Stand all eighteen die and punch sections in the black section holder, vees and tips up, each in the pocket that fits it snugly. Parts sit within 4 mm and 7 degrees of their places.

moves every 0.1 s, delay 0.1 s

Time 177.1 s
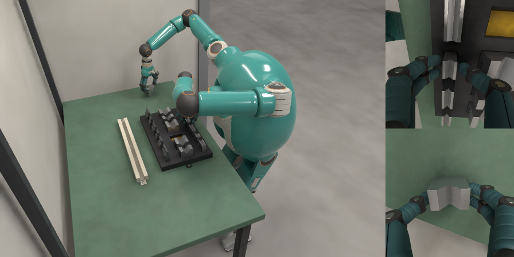C538 R432721622500600500443500418052t500465645i512534646m488534647e492629653 L490717539503600502408504462028t500523645i512478647m488477647e494643465

R502471494500501500500t500535487i500472492m500471491 L501470493
R506459484500503501500 L503468489
R512454473500504500500 L504470486
R515461463500505500500 L504473481
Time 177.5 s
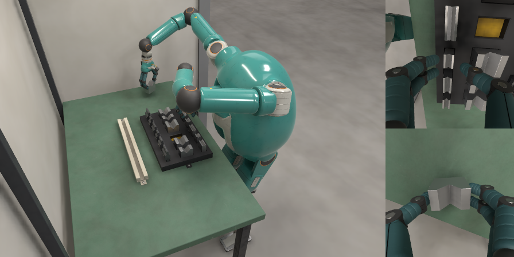C538 R434711618500600500441500419051t500466645i512534646m488534647e495626654 L491704537503600502408503462031t500525645i512476647m488476647e496636461

R517472456500507500500 L505476477
R519483452500508500500 L505480474
R520488450500508500500 L505484472499500500500
R521492449500507500500e476505488 L506487470
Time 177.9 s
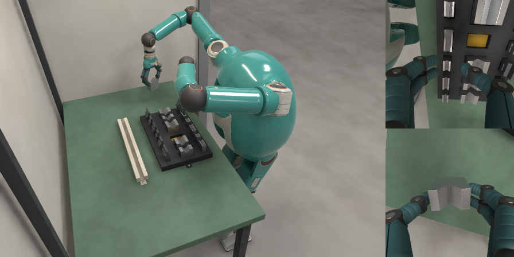C538 R442698600500600500433500425051t500466645i512534646m488534647e493625653 L493693527503600502408503462032t500525645i512476647m488476647e499630451

R521495449500507499500e471506485 L507490468
R520497448499508499500e467506480 L507494467500500500500
R521499449499508500500e466507476 L507496467
R521498449499508500500e464507470 L507497467
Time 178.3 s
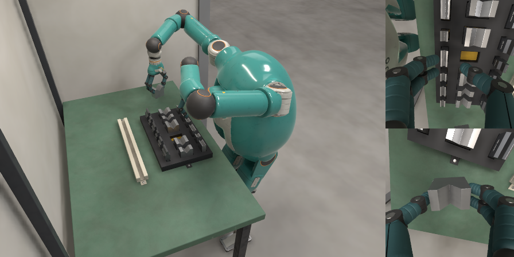C538 R451697578500600501425500434051t500466645i512534646m488534647e481628646 L496689513502600502408503462032t500525645i512476647m488476647e505628438

R521498450500508500500e463506465 L507499468499500500500
R520498449500508500500e463506458 L506500468
R521498449499508499500e466505454 L506500467
R521498449499508499500e469504450 L507500467
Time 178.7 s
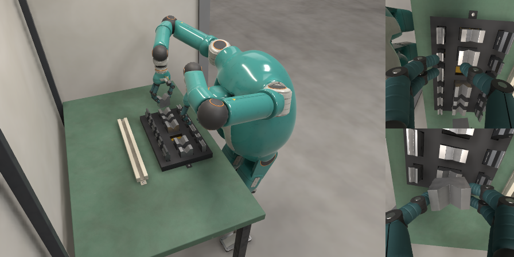C538 R461697556499600501418500443051t500466645i512534646m488534647e464632630 L499688499502600501408502462032t500525645i512476647m488476647e515628425

R521498449499508500500e473503445 L508500467
R521498449499508500500e479500443 L507500467499500501500
R521500449500508500500 L507500467
R520508452500508500500 L507500467
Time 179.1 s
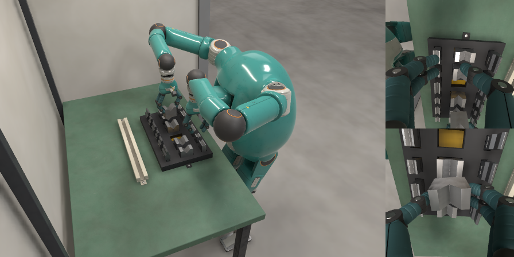C538 R472697530500600501411500455051t500466645i512534646m488534647e451633598 L502688482501600500408501462032t500525645i512476647m488476647e530629410

R517517459499506500500 L507500468
R510523475499504500500 L505500474
R504524491 L504500481
R500515500 L502500491
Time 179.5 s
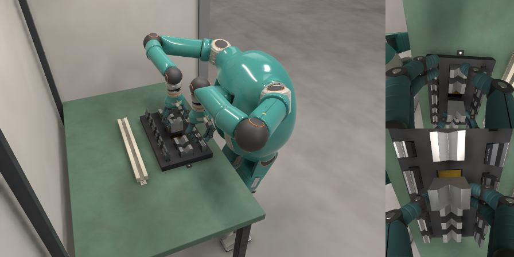C538 R478706516500600501407500462051t500466645i512534646m488534647e449640584 L505688469501600500408501462032t500525645i512476647m488476647e542630403

hold
L500500500
hold
R501499500
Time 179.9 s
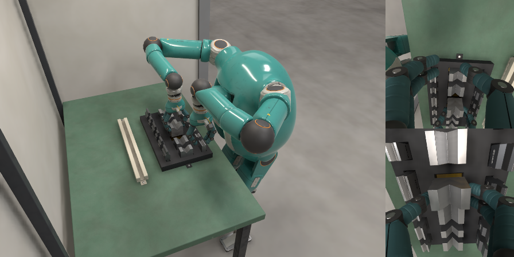C538 R478709516500600501408500462051t500466645i512534646m488534647e448641584 L505688467501600500408501462032t500525645i512476647m488476647e543630403

R500505500
R500511501499499500500
R500513501
R500512501
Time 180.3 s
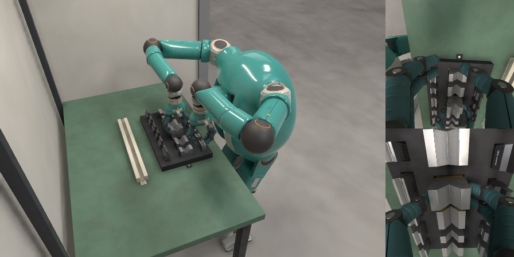C538 R478713516500600500408500461051t500466645i512534646m488534647e448644584 L505688467501600500408501462032t500525645i512476647m488476647e543630403

R500512500
R501511500
R500506500
hold
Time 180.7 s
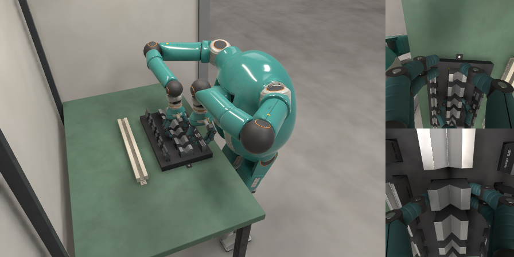C538 R478718516500600500408500461051t500466645i512534646m488534647e448647584 L505688467501600500408501462032t500525645i512476647m488476647e543630403

R500499500
hold
R500501500t500527492i500478495m500478495
R500500500t500509498i500492499m500492499
Rt500499500i500501500m500501500
Rt500498500i500502500m500502500
R500499500t500497500i500503500m500503500
Rt500497500i500504500m500504500
R500497500t500493500i500507500m500507500
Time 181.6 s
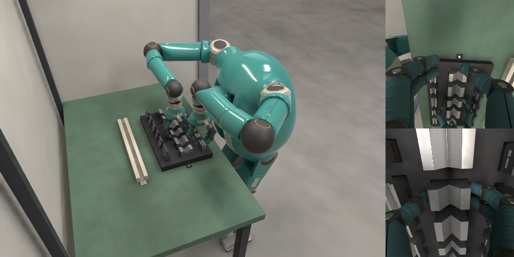C538 R478718516500600500408500461057t500462645i512537647m488537647e448647584 L505688467501600500408501462032t500525645i512476647m488476647e543630403

R500488501i500505500m500505500
R499476503
R497463509e502474513
R495456516e505469521
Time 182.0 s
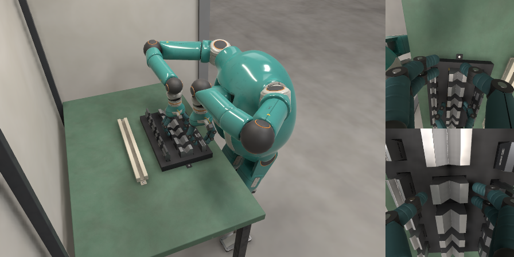C538 R478711517500600499408500461069t500456645i512542647m488542647e449640587 L505688467501600500408501462032t500525645i512476647m488476647e543630403

R492458524
R489464532
R486473539
R484480543
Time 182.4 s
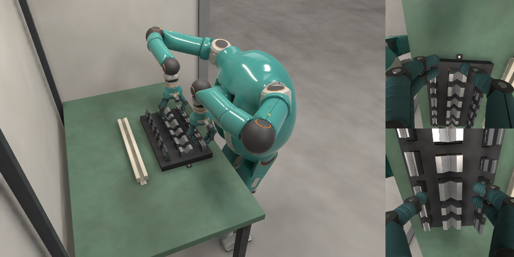C538 R473693529500600499408499461069t500456645i512542647m488542647e453631604 L505688467501600500408501462032t500525645i512476647m488476647e543630403

R483487547
R483492548
R483496548
R482499548501500500500
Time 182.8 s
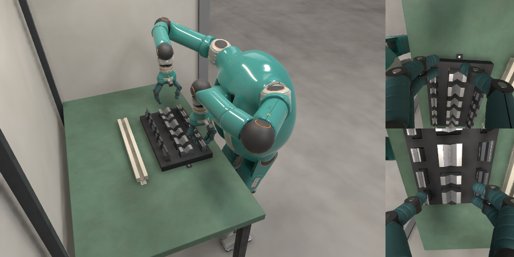C538 R466688547500600499408500461069t500456645i512542647m488542647e460629622 L505688467501600500408501462032t500525645i512476647m488476647e543630403

R483500548
R483500548
R483500547
R483500546
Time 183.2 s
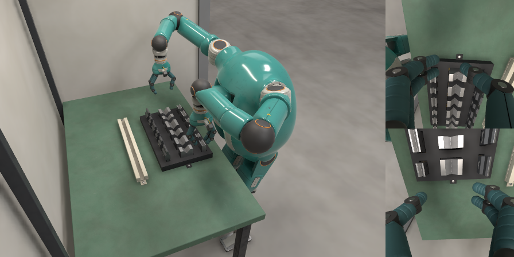C538 R458688568500600499408500461069t500456645i512542647m488542647e476628641 L505688467501600500408501462032t500525645i512476647m488476647e543630403

R486500539
R490500529501500500500
R494499515
hold
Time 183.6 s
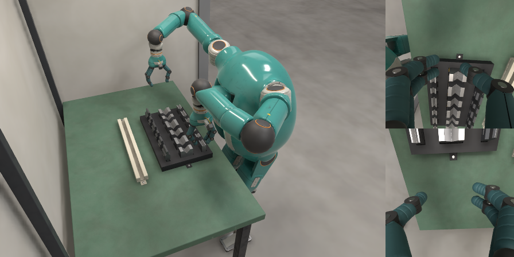C538 R452688585500600499408500461069t500456645i512542647m488542647e489625650 L505688468501600500408501462032t500525645i512476647m488476647e543630403

hold
hold
hold
hold
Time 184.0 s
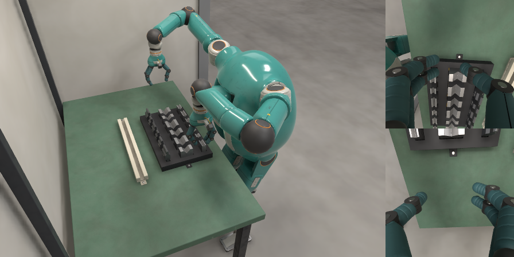C538 R451688586500600500408500461069t500456645i512542647m488542647e489625651 L505688467501600500408501462032t500525645i512476647m488476647e543630403

hold
hold
hold
hold
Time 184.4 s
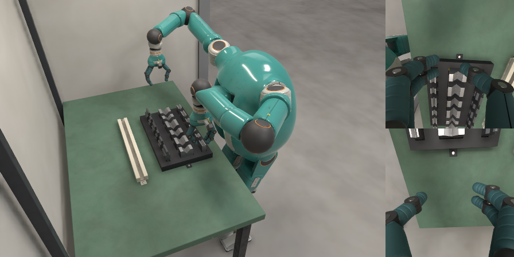C538 R451688586500600500408500461069t500456645i512542647m488542647e489625651 L505688467501600500408501462032t500525645i512476647m488476647e543630403

hold
hold
hold
hold
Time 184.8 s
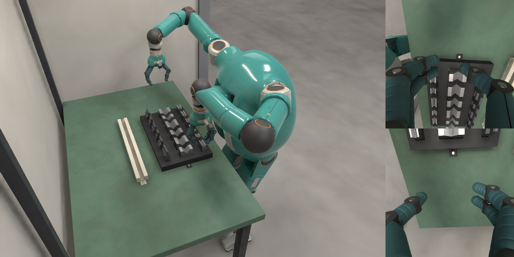C538 R451688586500600500408500461069t500456645i512542647m488542647e489625651 L505688467501600500408501462032t500525645i512476647m488476647e543630403

done
